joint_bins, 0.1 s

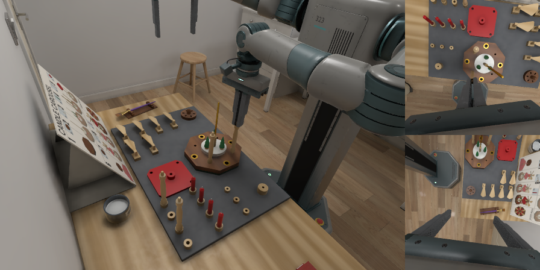R joints 107 60 -83 110 -74 107 -34, 524 -360 344, 0 0 -100, 100 -6 0, 128. L joints 91 20 -90 114 -90 90 110, 496 17 171, 1 0 -100, 27 -96 0, 6. Torso joints 757. Base. Camera 952 495 622, -44 -65 -62, -85 52 6

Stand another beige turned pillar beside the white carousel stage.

128 128 128 128 128 128 128 255 127 128 127 128 127 128 128 1 128 128 128 128
